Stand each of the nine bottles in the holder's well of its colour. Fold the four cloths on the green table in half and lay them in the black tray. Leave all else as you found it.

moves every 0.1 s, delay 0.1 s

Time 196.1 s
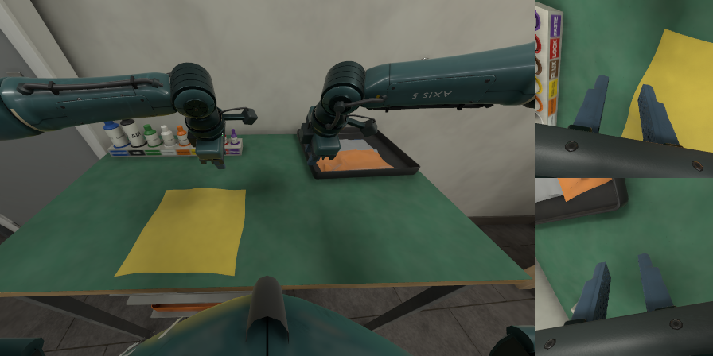C541 R523572348497590543506543410030e592511293 L466572345497590543506543410033e397525294 E500541

R469511479491501500504 L475510482491501500504
R468511479491501500500 L475510482491501499500
R468511480491501499504e470500512 L474511482491501499503
R467511479491500500500e469501511 L474511481490501500500
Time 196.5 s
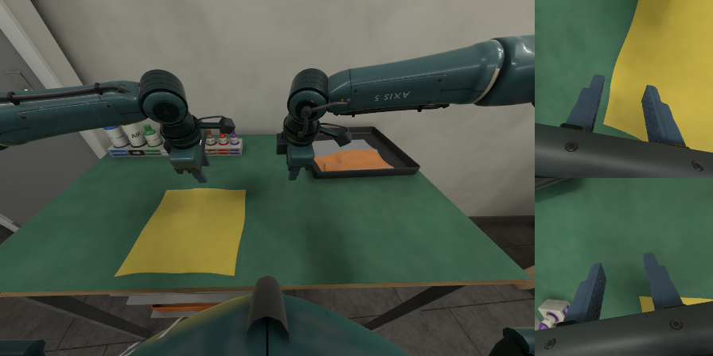C541 R510577339498595531504531405040e581511299 L455576337498595531505531405041e388528288 E500541

R468510479491501500503 L475511481490501500504
R469510479491501500500 L475511482491501500500
R468511479491501500504 L474510482491501500504
R468511480491501500500 L475510482491501499500e485505481
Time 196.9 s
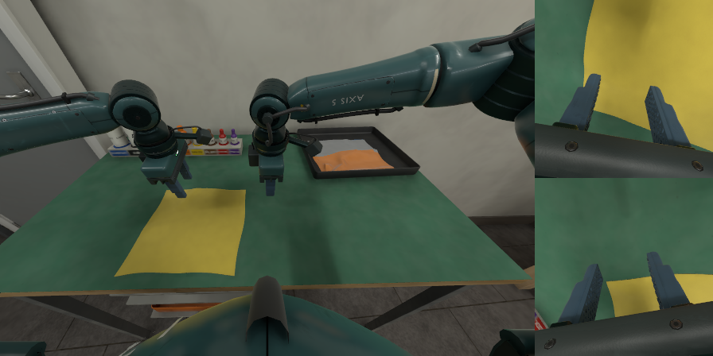C541 R496581330500598517503517402047e568512303 L444581329499599517504517402048e380532280 E500541

R470511480491501500500 L476511483491501499500e487504482
R474511483493500500500 L479512485493501500500
R478513485494500500503 L482513487494500500503
R483515488496500500500 L486514489496500500500
